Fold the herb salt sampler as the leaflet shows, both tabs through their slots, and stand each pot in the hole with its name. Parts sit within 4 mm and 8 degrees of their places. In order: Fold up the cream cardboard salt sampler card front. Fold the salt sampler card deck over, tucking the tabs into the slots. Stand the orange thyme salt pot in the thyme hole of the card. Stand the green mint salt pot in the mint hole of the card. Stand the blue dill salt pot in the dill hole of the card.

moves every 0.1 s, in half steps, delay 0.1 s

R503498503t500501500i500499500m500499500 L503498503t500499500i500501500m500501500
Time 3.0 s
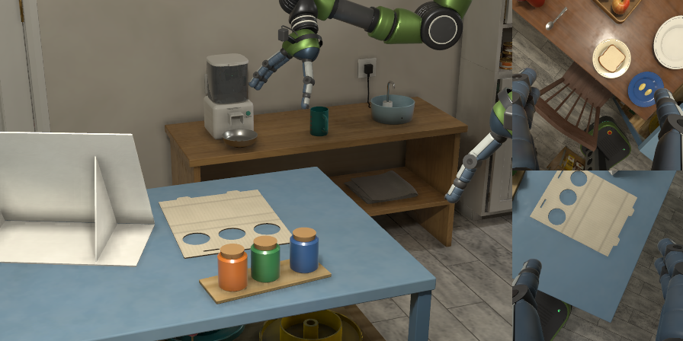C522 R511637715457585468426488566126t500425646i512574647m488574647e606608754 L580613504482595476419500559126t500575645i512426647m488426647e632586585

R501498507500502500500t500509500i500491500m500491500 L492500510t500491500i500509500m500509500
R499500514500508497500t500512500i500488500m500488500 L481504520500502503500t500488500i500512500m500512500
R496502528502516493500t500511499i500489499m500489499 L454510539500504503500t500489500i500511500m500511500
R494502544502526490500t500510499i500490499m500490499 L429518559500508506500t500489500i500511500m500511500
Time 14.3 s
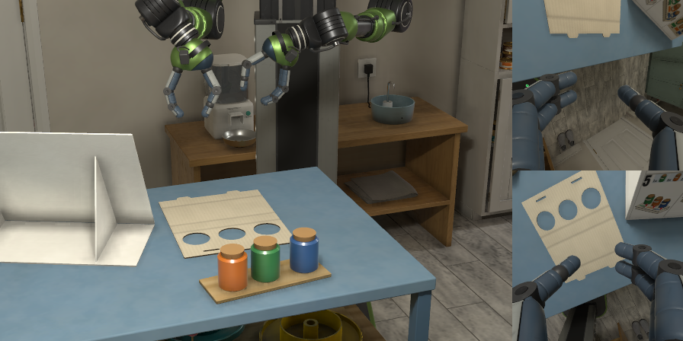C522 R465638685500597475400500501039t500472645i512527647m488527647e463608781 L498643737447581474419443487046t500532646i512469647m488469647e586615828

B511468560
B510471554
B509474547
B507478540
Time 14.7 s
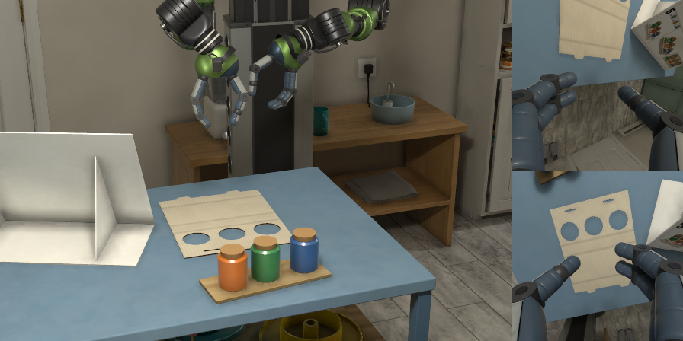C522 R480638671505597475402500483039t500472645i512527647m488527647e461608765 L503643728453581464423443472046t500532646i512469647m488469647e573615834

B505482532
B504487524
B503491517
B501495509
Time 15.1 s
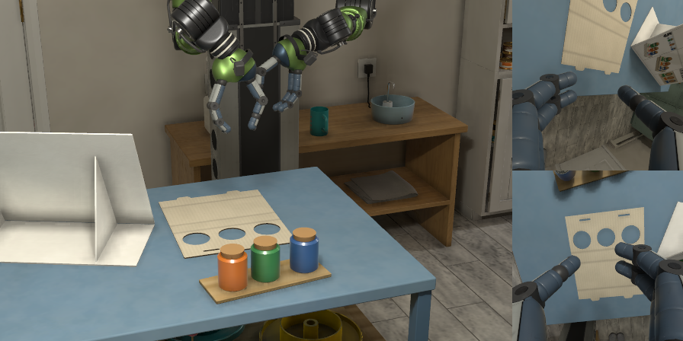C522 R489638664507597476404500473039t500472645i512527647m488527647e460608756 L506643723457581460426443464046t500532646i512469647m488469647e565615836

hold
hold
hold
hold
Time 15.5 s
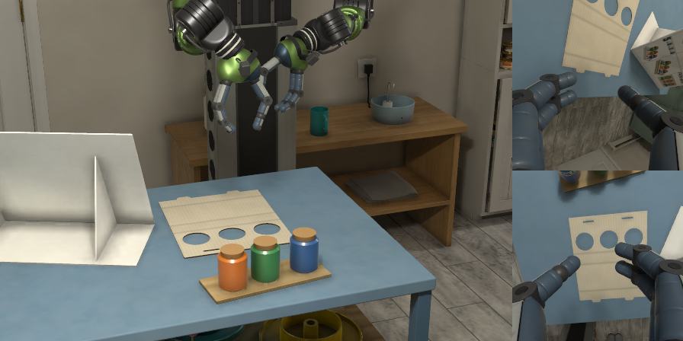C522 R491638664507597476404500471039t500472645i512527647m488527647e460608755 L507643723458581459427443463046t500532646i512469647m488469647e564615837

hold
R499500501
R500510503e501510499 L500510503e499510499
R500524503e501526499 L500526503e499526499
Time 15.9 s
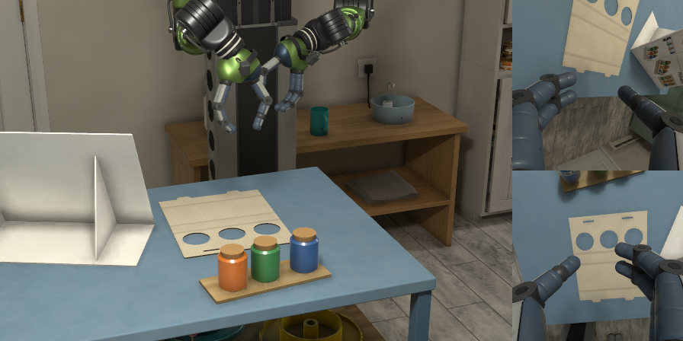C522 R491638664508597476404500471039t500472645i512527647m488527647e460609755 L507643723458581459427443463046t500532646i512469647m488469647e564615836

R501544504e500542500 L500546503e500542500
R500560503e500552500 L500560503e500552500
R500564503e500556500 L500564503e500556500
R500562503e500556500 L500562503e500556500
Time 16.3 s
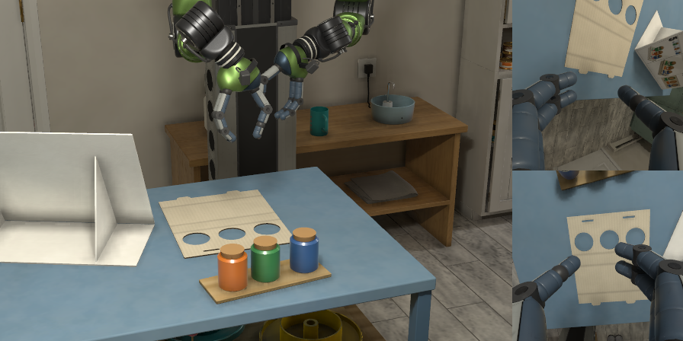C522 R491644664507597476404500471039t500472645i512527647m488527647e460614755 L507649723458581459427443463046t500532646i512469647m488469647e564620836

R500556503e500556500 L500556503e499556499
R500552503e501554499 L501554501e499556499
R501544501e502554496 L501546501e499556499
R501530501e500544494 L501530501e500546497
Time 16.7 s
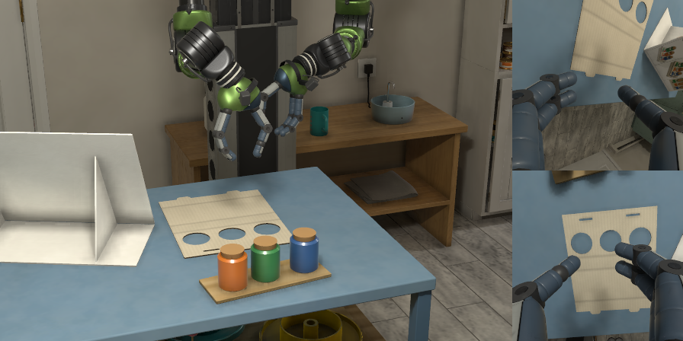C522 R491654664507597476404500471039t500472645i512527647m488527647e460623756 L506659723457581459427443463046t500532646i512469647m488469647e564629837

hold
L500504503
R500500503
hold
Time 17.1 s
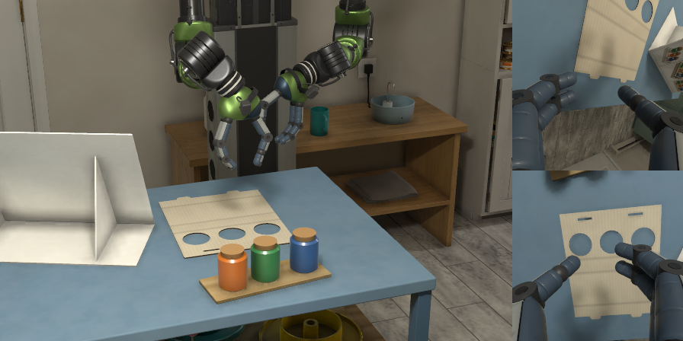C522 R491658664507597475404500471039t500472645i512527647m488527647e460628755 L507663723458581459427443463046t500532646i512469647m488469647e564635836

hold
hold
R501514501504500502500 L497512500501502501500
R501530501507500502500 L494526497504504502500
R504560499515500505500 L489550494508506503500
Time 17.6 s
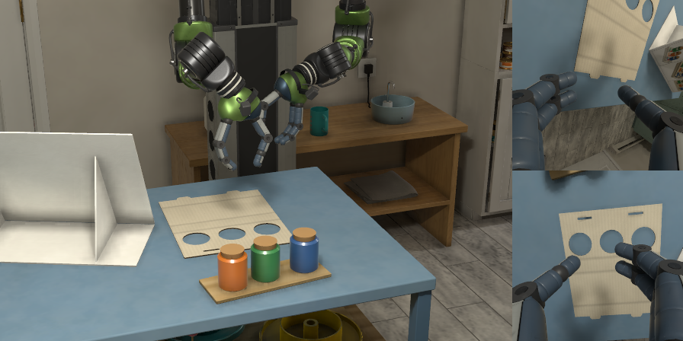C522 R491660664507597477404500471039t500472645i512527647m488527647e460628754 L506665723457581460427443463046t500532646i512469647m488469647e564635836

R506584497520500507500 L485570492511508506500
R507604496525500510500 L481586491515510508500
R506612497528500510500 L479592489515512508500
R506612497527500508500 L478590490514510506500
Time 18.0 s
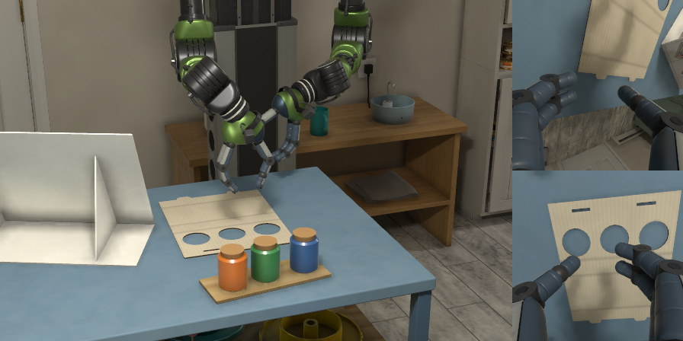C522 R492675663503599490404500471039t500472645i512527647m488527647e462626749 L503677721452582468427443463046t500532646i512469647m488469647e562635830

R504606499522500507500 L476580492511508506500
R501588501 L476564495
R500568503 L480548496
R501548504 L486528499
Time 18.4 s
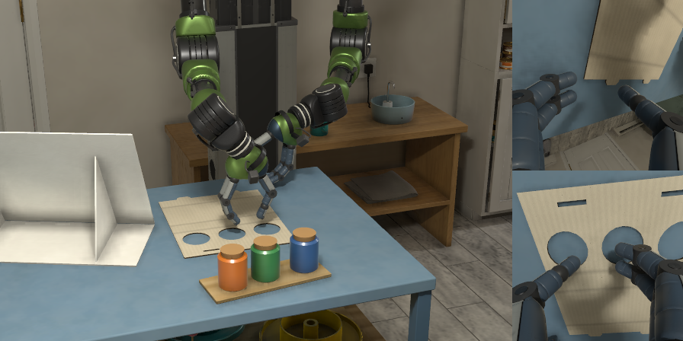C522 R493690663500600500404500471039t500472645i512527647m488527647e463623744 L500688720449582474427443463046t500532646i512469647m488469647e561635825

R501534504
R501520504
R500510503
hold
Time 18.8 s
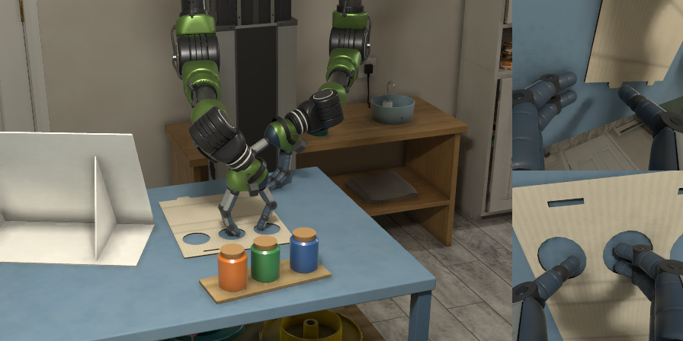C522 R493695663500600500404500471039t500472645i512527647m488527647e463622742 L498691720449582474427443463046t500532646i512469647m488469647e560635823

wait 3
Ri500501500m500501500
L501498499
Rt500499500
hold
hold
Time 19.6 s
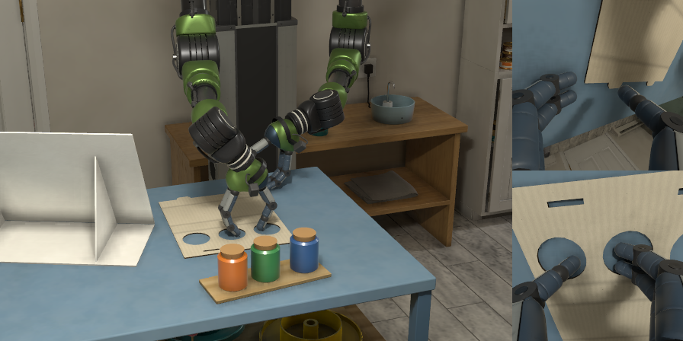C522 R493695663500600500404500471039t500472645i512527646m488527646e463622742 L499691720449582474427443463046t500532646i512469647m488469647e560635823

hold
Rt500504500i500496500m500496500
hold
Rt500504500i500495500m500496500
Rt500504500i500496500m500496500
Rt500504500i500496500m500496500
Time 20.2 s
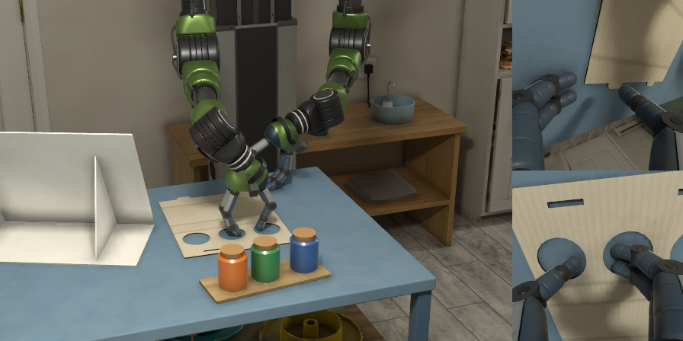C522 R493695663500600500404500471033t500474645i512524646m488524646e463622742 L499691720449582474427443463046t500532646i512469647m488469647e560635822

Rt500504500i500496500m500496500
Rt500504500i500496500m500496500
Rt500504500i500496500m500496500
Rt500504500i500496500m500496500
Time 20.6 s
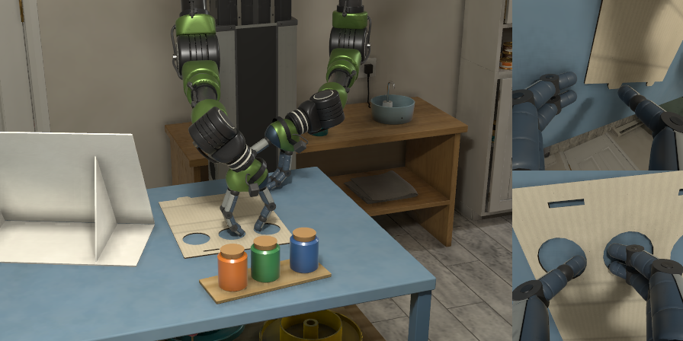C522 R493695663500600500404500471024t500478645i512519646m488520646e463622742 L499691720449582474427443463046t500532646i512469647m488469647e560635823

Rt500504500i500496500m500496500
Rt500504500i500496500m500496500
Rt500504500i500496500m500496500
Rt500505500i500496500m500496500
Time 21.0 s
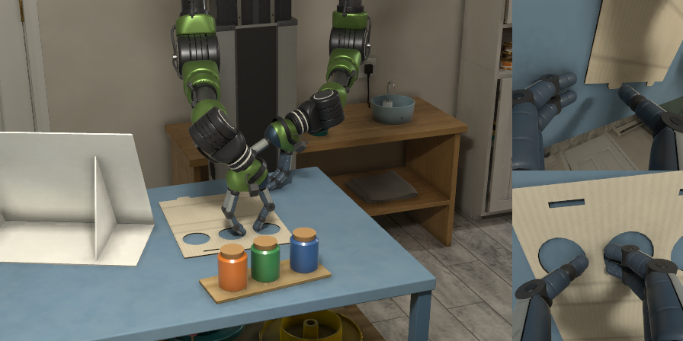C522 R493695663500600500404500471015t500482645i512514646m488515646e463622742 L499691720449582474427443463046t500532646i512469647m488469647e560635823

Ri500495500m500496500
Rt500505500i500495500m500495500
Rt500505500i500494500m500495500
R500502503t500506500i500494500m500495500
